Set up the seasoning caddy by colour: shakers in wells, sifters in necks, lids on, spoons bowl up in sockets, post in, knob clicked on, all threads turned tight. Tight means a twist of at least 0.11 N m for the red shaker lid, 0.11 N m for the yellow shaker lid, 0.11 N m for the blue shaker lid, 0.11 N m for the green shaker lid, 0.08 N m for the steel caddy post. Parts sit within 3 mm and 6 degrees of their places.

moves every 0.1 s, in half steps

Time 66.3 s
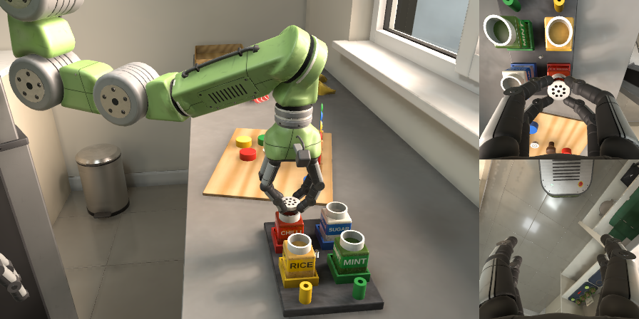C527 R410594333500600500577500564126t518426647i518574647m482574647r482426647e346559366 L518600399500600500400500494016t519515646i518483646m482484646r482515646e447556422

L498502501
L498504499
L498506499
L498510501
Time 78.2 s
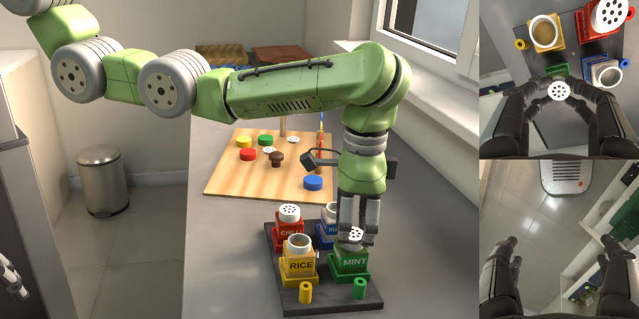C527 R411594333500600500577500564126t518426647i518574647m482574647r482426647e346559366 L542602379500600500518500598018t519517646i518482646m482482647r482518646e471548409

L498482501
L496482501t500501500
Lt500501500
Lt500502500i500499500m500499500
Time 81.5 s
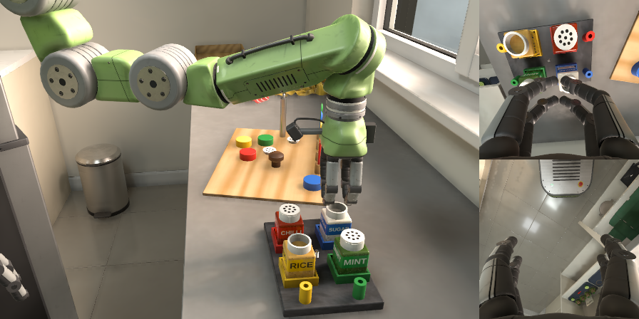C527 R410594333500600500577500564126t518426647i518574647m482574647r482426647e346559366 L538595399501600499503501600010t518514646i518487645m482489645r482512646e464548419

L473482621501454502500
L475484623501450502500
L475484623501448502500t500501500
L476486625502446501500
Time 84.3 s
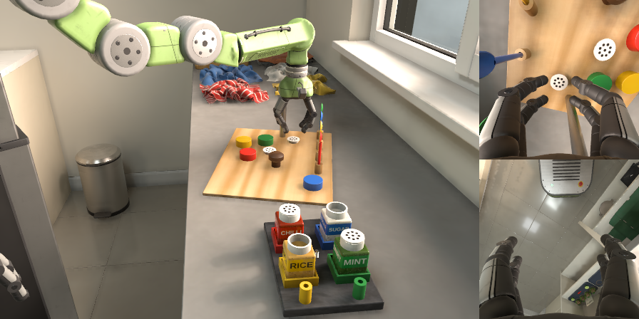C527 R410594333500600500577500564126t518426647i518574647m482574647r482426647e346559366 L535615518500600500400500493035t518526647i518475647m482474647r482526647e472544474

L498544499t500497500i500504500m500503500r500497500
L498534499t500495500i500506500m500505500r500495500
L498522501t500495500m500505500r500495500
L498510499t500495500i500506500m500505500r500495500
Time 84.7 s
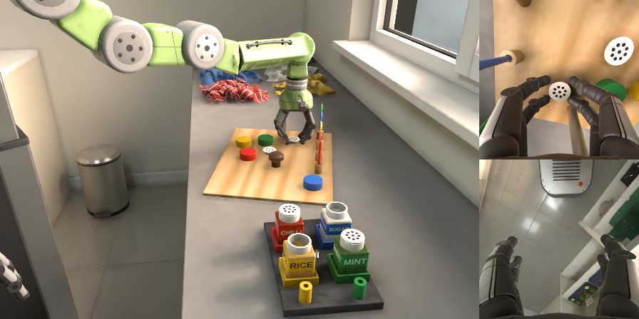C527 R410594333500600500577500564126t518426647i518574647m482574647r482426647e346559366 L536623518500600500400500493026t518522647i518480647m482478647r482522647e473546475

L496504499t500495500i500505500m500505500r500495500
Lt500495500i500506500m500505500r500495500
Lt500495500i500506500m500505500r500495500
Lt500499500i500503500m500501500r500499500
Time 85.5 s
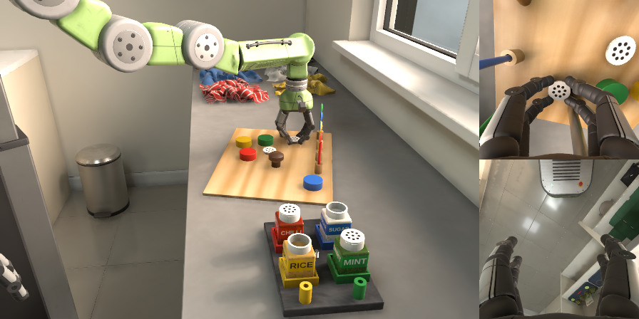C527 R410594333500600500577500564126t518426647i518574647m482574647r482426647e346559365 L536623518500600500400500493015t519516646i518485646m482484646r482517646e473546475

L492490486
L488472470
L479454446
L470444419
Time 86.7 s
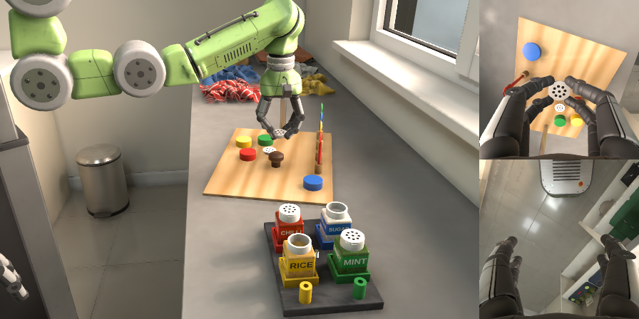C527 R410594333500600500577500564126t518426647i518574647m482574647r482426647e346559366 L519594463501600501400501493014t519516646i518485646m482484646r482517646e447551444

L503492381e498514463
L524498382e515498465
L536500380e529488463
L541500383
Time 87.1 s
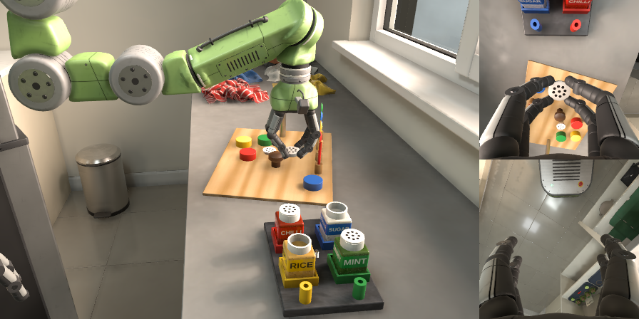C527 R411594333500600500577500564126t518426647i518574647m482574647r482426647e346559366 L525594437500600501400500493014t519516646i518485646m482484646r482517646e450551436

L543498385
L544498387
L542500389
L542504395
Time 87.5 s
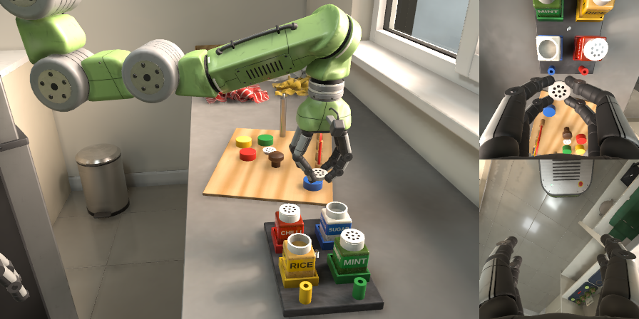C527 R410594333500600500577500564126t518426647i518574647m482574647r482426647e346559366 L535595413499600501400499493014t519516646i518485646m482484646r482517646e459547427

L535510414
L526514435
L514518461
L506518484
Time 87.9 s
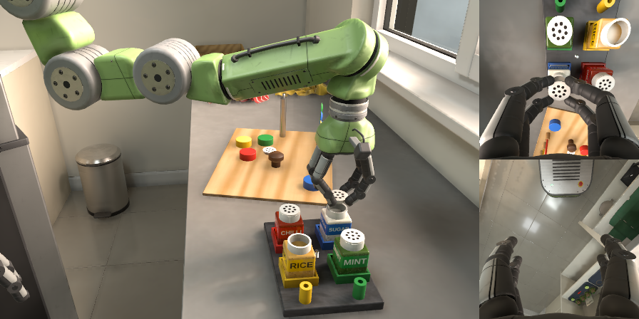C527 R411594333500600500577500564126t518426647i518574647m482574647r482426647e346559366 L540599401499600501400499493014t519516646i518485646m482484646r482517646e466546420

L499512496
hold
hold
hold
L498500501
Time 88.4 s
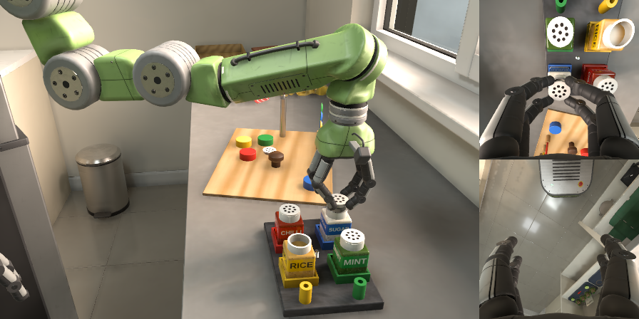C527 R410594333500600500577500564126t518426647i518574647m482574647r482426647e346559366 L541600401500600500400500493014t519516646i518485646m482484646r482517646e466547420

L496504501
L496508501
L496510501
L496510501
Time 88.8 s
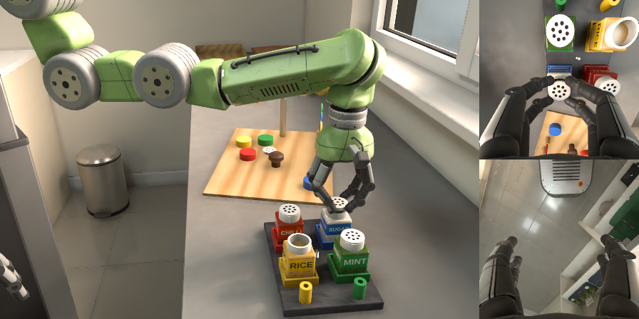C527 R410594333500600500577500564126t518426647i518574647m482574647r482426647e346559366 L540602401500600500400500493014t519516646i518485646m482484646r482517646e466548420

L498508501
L498504501
hold
hold
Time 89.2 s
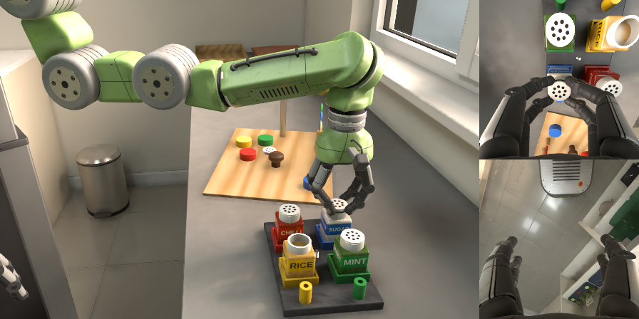C527 R410594333500600500577500564126t518426647i518574647m482574647r482426647e346559366 L541603401500600500400500493014t519516646i518485646m482484646r482517646e466548420

Lt500498499i500502499m500503499r500497499
L498500501t500499500i500500501m500500501r500500501
L498498501t500501500i500499500m500499500r500501500
L496498501t500502500i500498500m500498500r500501500
L496492501r500501499
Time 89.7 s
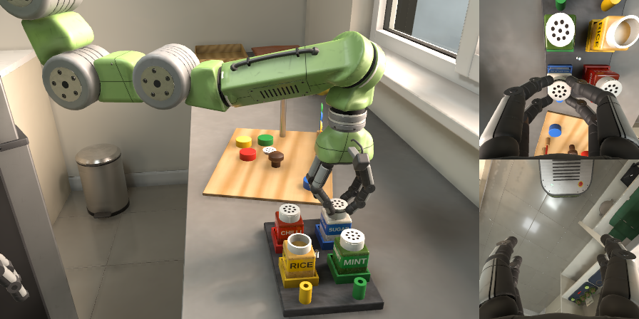C527 R410594333500600500577500564126t518426647i518574647m482574647r482426647e346559366 L540602401500600500400500493018t519518646i518483646m482482646r482519646e466548420

L496486501t500501500
L496482501i500499500m500499500r500501500
L496484501t500501500
L496490501i500498500
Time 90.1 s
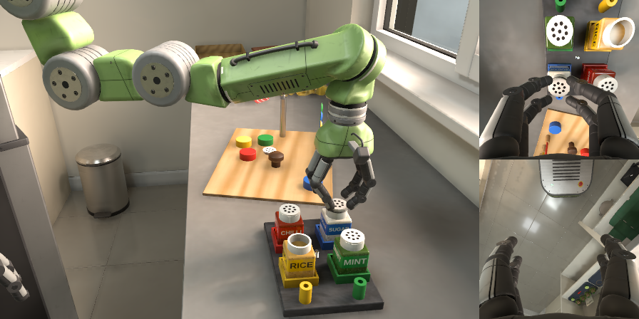C527 R410594333500600500577500564126t518426647i518574647m482574647r482426647e346559366 L540600401500600500400500493020t519519646i518482646m482481646r482520646e466547420

L498494501m500499500
Lt500501500
Lt500498500i500502500m500503500r500498500
Lt500496500i500504500m500505500r500496500
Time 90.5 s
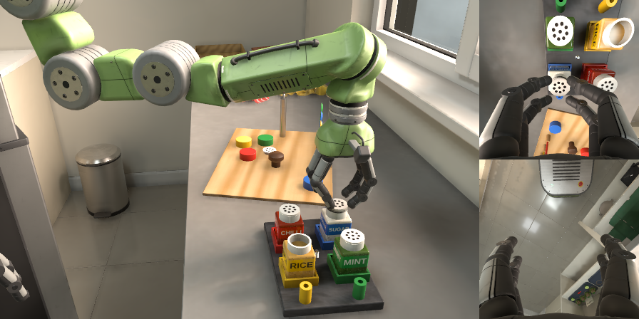C527 R411594333500600500577500564126t518426647i518574647m482574647r482426647e346559366 L541599401500600500400500493020t519518646i518482646m482482646r482519646e466546420

hold
Lt500496500i500504500m500505500r500496500
Lt500496500i500504500m500505500r500496500
Lt500496500i500504500m500505500r500496500
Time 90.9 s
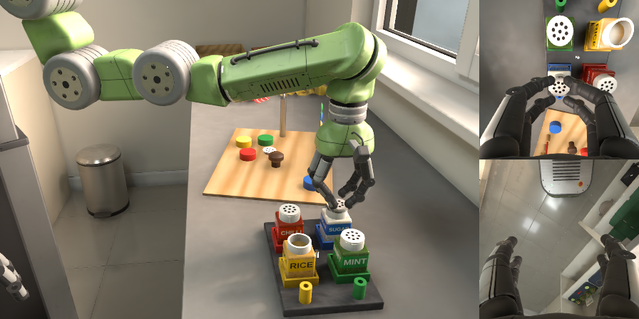C527 R410594333500600500577500564126t518426647i518574647m482574647r482426647e346559366 L540599401500600500400500493010t519513646i518486646m482488647r482514646e466546420

Lt500496500i500504500m500505500r500496500
Lt500496500i500504500m500505500r500496500
Lt500496500i500504500m500505500r500496500
Lt499496500i500504500m500505500r500496500
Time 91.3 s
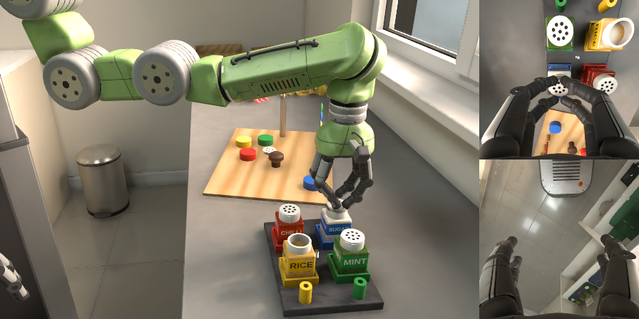C527 R411594333500600500577500564126t518426647i518574647m482574647r482426647e346559366 L540599401500600500400500493001t519508646i518491646m482493647r482510646e466546420

Lt499496500i500505500r500496500
L496504501t500497500i500505500r500496500
L496510501t500499500i500502500m500503499r500498500
L496516499t500496498i500506497m500507497r500494497
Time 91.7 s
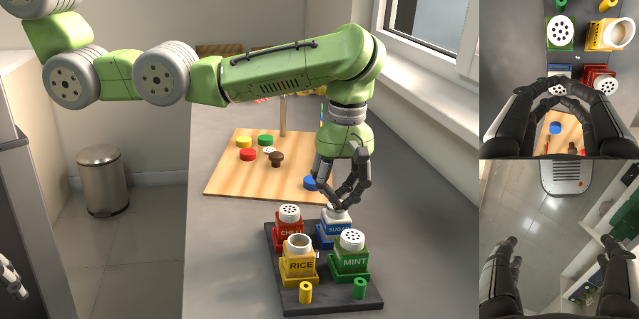C527 R410594333500600500577500564126t518426647i518574647m482574647r482426647e346559366 L541600401501600500400501493000t518506647i518493647m482495647r482508647e466547420

L496524499t500492496i500511494m500512494r500488494
L496528501t500488494i500517491m500518491r500483492
L496528501
L496528501
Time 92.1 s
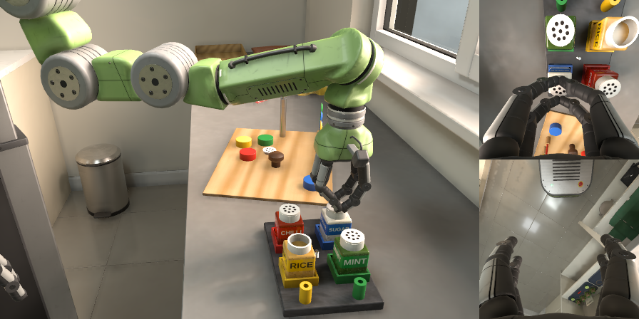C527 R410594333500600500577500564126t518426647i518574647m482574647r482426647e346559366 L540601401501600500400501493000t518505646i518494646m482496646r482507646e466548420

hold
hold
L496514501
L495498504e498502501
L494488516e496502507
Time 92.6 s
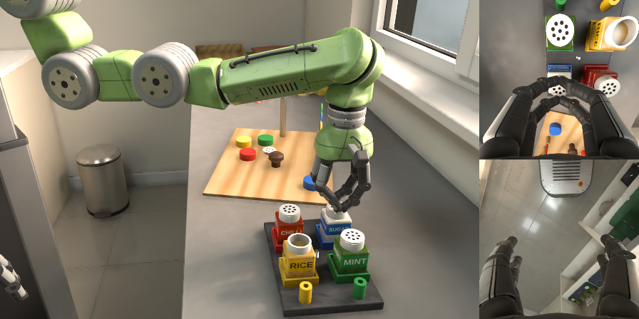C527 R410594333500600500577500564126t518426647i518574647m482574647r482426647e346559366 L540601401500600500400500493000t518505646i518494646m482496646r482507646e466548420

L489482534500502500500m500516492
L480480563500506500500t500497497i500508495m500507495r500492495
L473486592500512500500t500511500i500492499m500491499r500507499
L470492610500518500500t500520501i500481501m500480501r500518501
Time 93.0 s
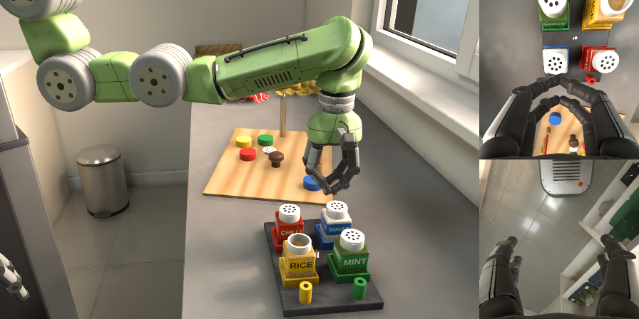C527 R410594333500600500577500564126t518426647i518574647m482574647r482426647e346559366 L537598414500600500400500498000t518508645i518494645m482494645r482508645e462549426

L470498618500524500500t500518501i500480502m500480501r500518501
L471500622500526500500m500485501
Re502498499 L469498622501528502500t500504500r500506500e481520545
L467498621502528501500
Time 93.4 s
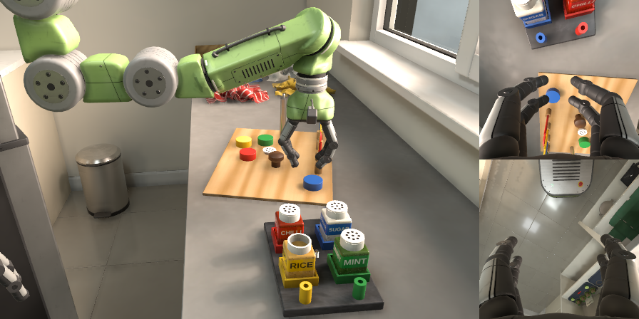C527 R411594333500600500577500564126t518426647i518574647m482574647r482426647e346559366 L531598440500600499402501517034t518525646i518475647m482475647r482525646e456553436

L468500620502530501500
L469504622500530500500
L469508622500528500500
L468514620502526501500
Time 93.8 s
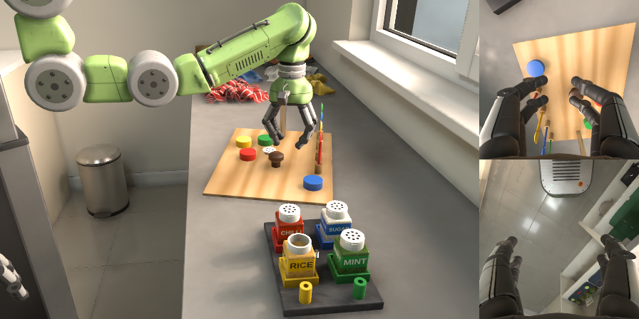C527 R410594333500600500577500564126t518426647i518574647m482574647r482426647e346559366 L525599467500600499408501538036t518526647i518474647m482474647r482526646e453556446

L470516618502526499500
L471518614502522499500
Re500498500 L471522607502518499500e504522545
L476526587502512499500
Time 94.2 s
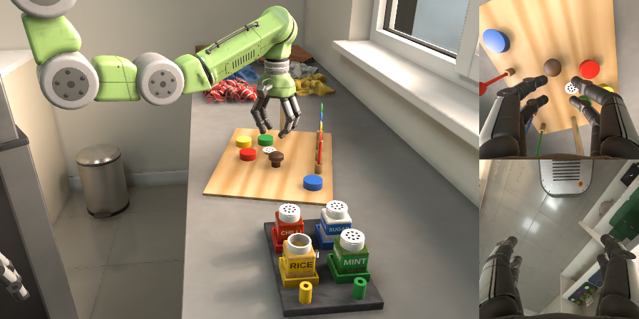C527 R411594333500600500577500564126t518426647i518574647m482574647r482426647e346559366 L519604491500600499415501553036t518526647i518474647m482474647r482526646e453560456

L482530565
L491530536502502499500
L495524512
L498512501
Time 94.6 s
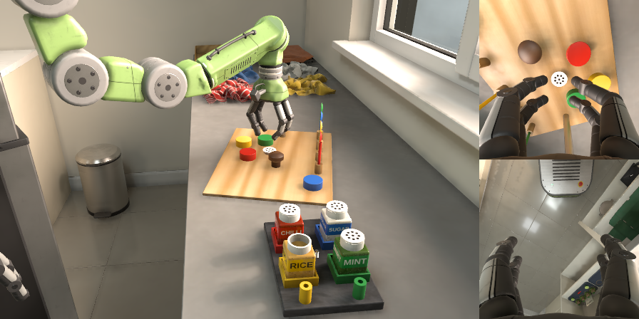C527 R410594333500600500577500564126t518426647i518574647m482574647r482426647e346558366 L516610501500600499417500556036t518526647i518474647m482474647r482526646e453563460

L498504499
hold
hold
L498518501
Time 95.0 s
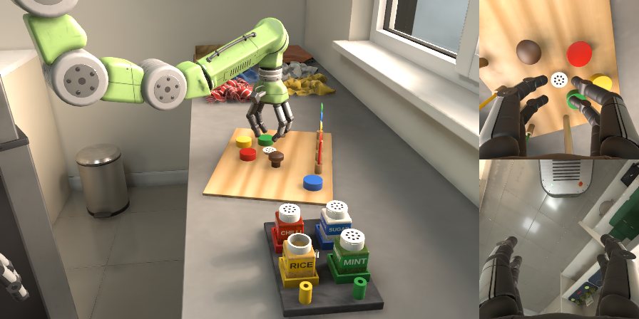C527 R410594333500600500577500564126t518426647i518574647m482574647r482426647e346558366 L516611501500600500417500556036t518526647i518474647m482474647r482526646e453563459

L498538501
L498546499
L498544499t500497500i500503500m500503500r500498500
L498534499t500495500i500505500m500505500r500495500
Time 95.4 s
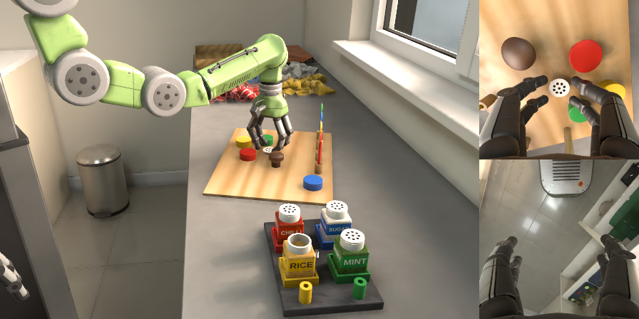C527 R411594333500600500577500564126t518426647i518574647m482574647r482426647e346558366 L516621501500600500417500556033t518525647i518475647m482475647r482525646e452567459

L496524501t500495500i500505500m500505500
L496512501t500495500i500505500m500505500r500495500
Lt500495500i500505500m500505500r500496500
L496504499t500495500i500505500m500505500r500496500
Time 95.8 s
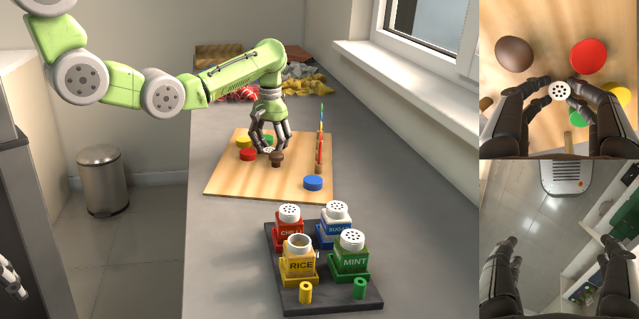C527 R410594333500600500577500564126t518426647i518574647m482574647r482426647e346558366 L516623501501600500417501556022t518518647i518480647m482481647r482519646e452568459

Lt500495500i500505500m500505500r500496500
Lt500495500i500505500m500502500r500496500
Lt500501500i500505500m500499500r500495500
L497502497t500497498i500505498m500505498r500496498
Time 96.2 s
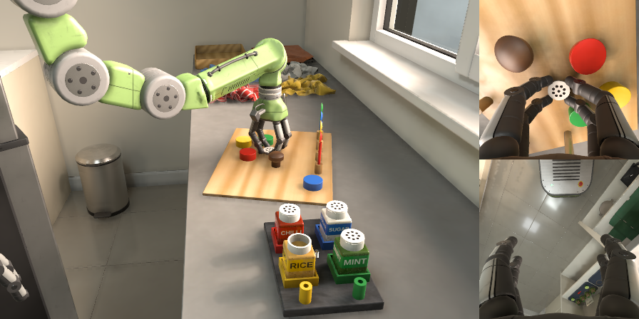C527 R410594333500600500577500564126t518426647i518574647m482574647r482426647e346558366 L516623501500600500417500556017t518517647i518483647m482482647r482517647e452568459

L497484490t500495498i500507497m500509497r500494498
L497460482
L499426465i500505498m500506498
L498404447r500494498
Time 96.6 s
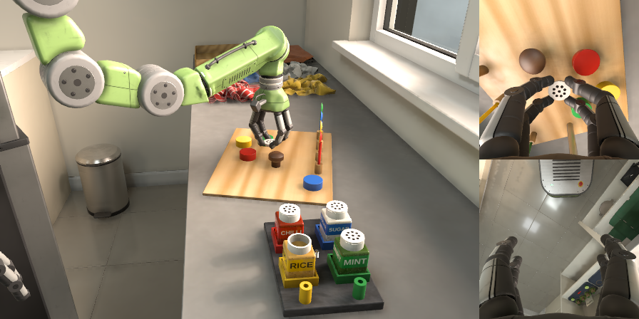C527 R411594333500600500577500564126t518426647i518574647m482574647r482426647e346558366 L517612495501600500417500556015t519516646i518484646m482484646r482517646e451566457

L498398432
L501402419
L502422400
L502446385
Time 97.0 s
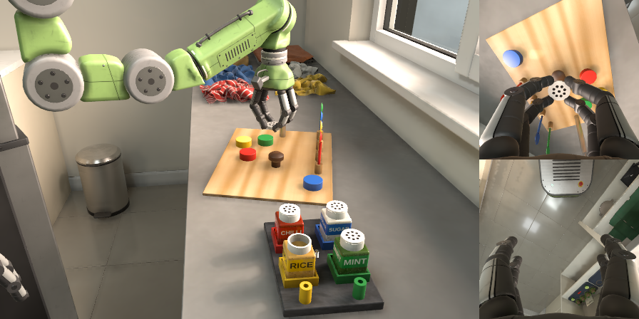C527 R410594333500600500577500564126t518426647i518574647m482574647r482426647e346558366 L517594476501600501417500556015t519515646i518484646m482484646r482517646e449556449

L501468375
L500480371
L500490369
L502498369e493496458
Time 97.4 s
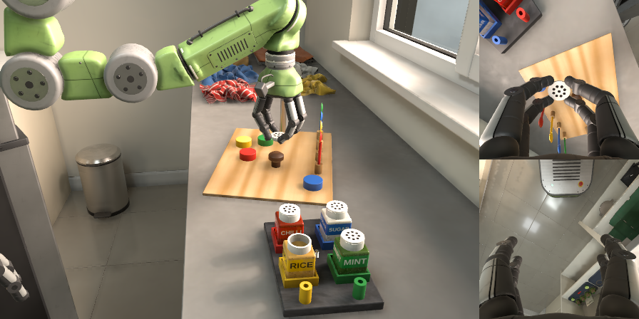C527 R410594333500600500577500564126t518426647i518574647m482574647r482426647e346558366 L518590448500600501417500556015t519515646i518484646m482484646r482517646e445551439

L502500369e500504461
L502502369e502500460
L500504369e506496461
L500504369e510496460
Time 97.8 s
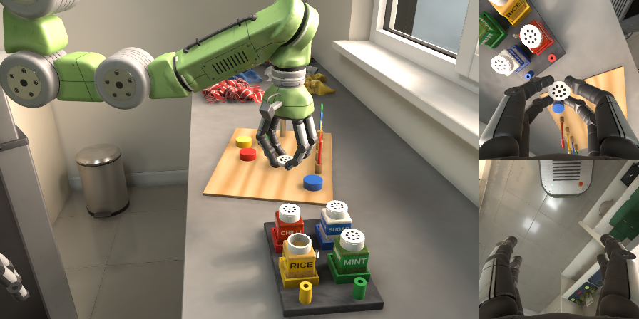C527 R411594333500600500577500564126t518426647i518574647m482574647r482426647e346558366 L519591420500600501417500555015t519515646i518484646m482484646r482517646e445551430

L500506369e515496457
L502508371e521494455
L501510373e522496452
L501512382e524500452
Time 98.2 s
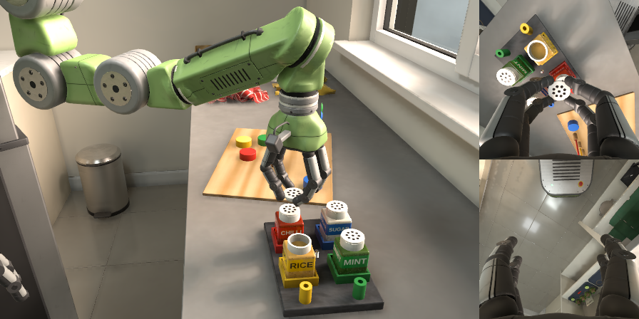C527 R410594333500600500577500564126t518426647i518574647m482574647r482426647e346559366 L520593392500600501417499556015t519515646i518484646m482484646r482517646e450550420

L500518401
L499522421
L500522454
L499522482
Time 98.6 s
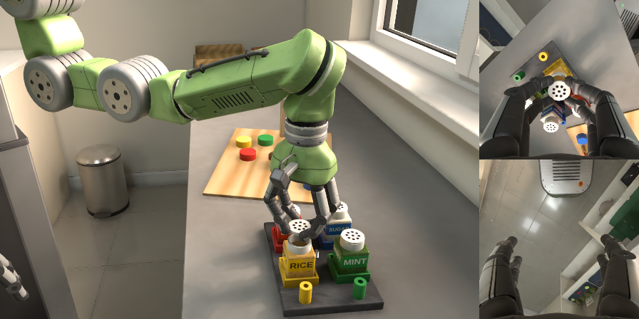C527 R410594332500600500577500564126t518426647i518574647m482574647r482426647e346559366 L520598378500600500417499555015t519515646i518484646m482484646r482517646e453551413

L497514497
hold
L498498501
hold
hold
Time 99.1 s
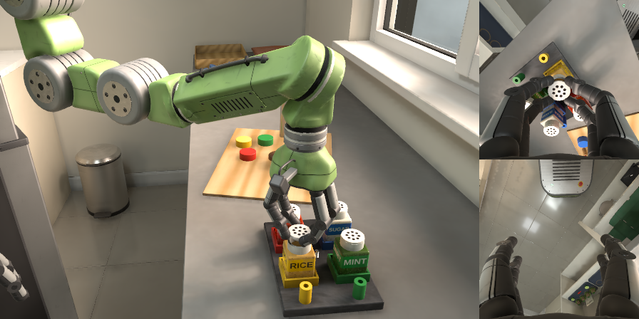C527 R410594333500600500577500564126t518426647i518574647m482574647r482426647e346559366 L520600378500600500417500556015t519515646i518484646m482484646r482517646e453552413

L498500501
L498504501
L498508501
L498510501
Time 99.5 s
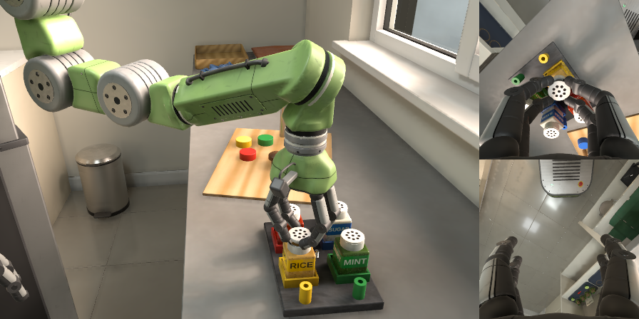C527 R410594333500600500577500564126t518426647i518574647m482574647r482426647e346559366 L520601378500600500417500555015t519515646i518484646m482484646r482517646e453553413

L498510501
L498510501
L498506501
hold
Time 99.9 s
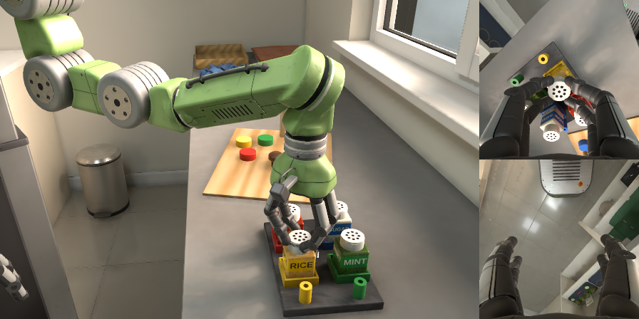C527 R410594333500600500577500564126t518426647i518574647m482574647r482426647e346559366 L520603378500600500417500556015t519515646i518484646m482484646r482516646e453554413

hold
L498500501t500497499i500503499m500504499r500495498
Lt500499500i500501500m500501500r500498500
L498498501t500501500i500499500m500499500r500501500
L496496501t500501500i500499500m500499500r500501500
L496492501t500502500i500498500m500498500r500502500
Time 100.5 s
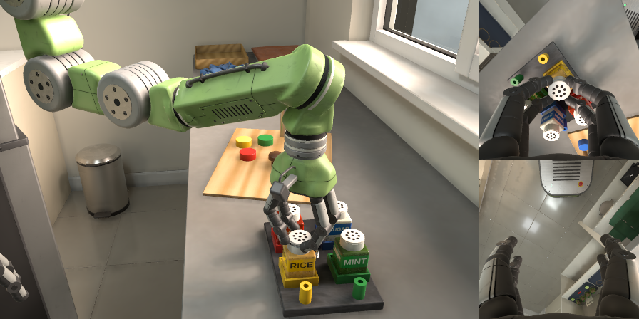C527 R410594333500600500577500564126t518426647i518574647m482574647r482426647e346559366 L520602378500600500417500556018t519517647i518483646m482482646r482518647e453554413

L498488501t500502500i500498500m500498500r500502500
L499484502
L497482503t500502500
hold
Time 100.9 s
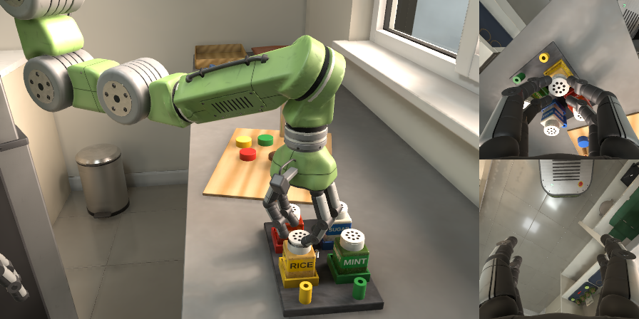C527 R410594333500600500577500564126t518426647i518574647m482574647r482426647e346559366 L520599378500600500417500556022t519519647i518481646m482481646r482520647e453552413

L498496501i500499500
hold
Lt500494500i500504500m500504500r500495500
hold
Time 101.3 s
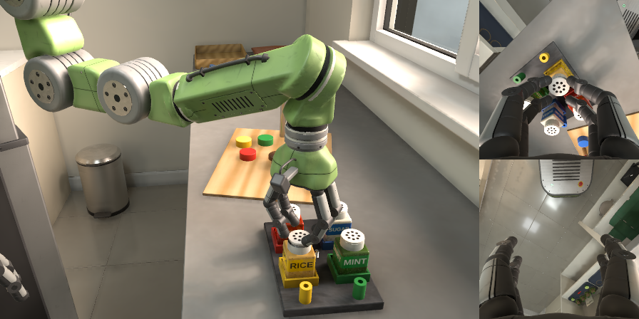C527 R410594333500600500577500564126t518426647i518574647m482574647r482426647e346559366 L520599378500600500417500556019t519517647i518482646m482482646r482518647e453552413

Lt500494500m500504500r500495500
Lt500494500i500504500m500504500r500495500
Lt500495500i500504500m500504500r500495500
Lt500494500i500504500m500504500r500495500
